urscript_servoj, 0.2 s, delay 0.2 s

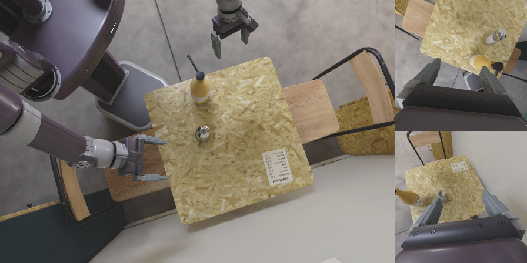R joints 20 11 25 119 116 33 18, 497 -229 1129, 70 27 -67, 49 -86 16, 94. L joints 10 17 35 87 33 30 111, 517 204 1077, 29 -23 -93, -53 -84 4, 94. Torso joints 822. Camera 591 -178 1855, -5 10 -99, 89 46 0
servoj([0.3418, 0.1896, 0.4385, 2.0786, 2.0193, 0.5701, 0.3102]) # right
rq_move(0) # right
servoj([0.1683, 0.3001, 0.6059, 1.5267, 0.5840, 0.5182, 1.9315]) # left
rq_move(0) # left
set_torso([0.822])

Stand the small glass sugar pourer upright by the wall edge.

servoj([0.1681, 0.2444, 0.4528, 2.0521, 2.0318, 0.6532, 0.4117]) # right
servoj([0.3345, 0.2757, 0.5925, 1.5400, 0.5822, 0.5113, 1.9358]) # left
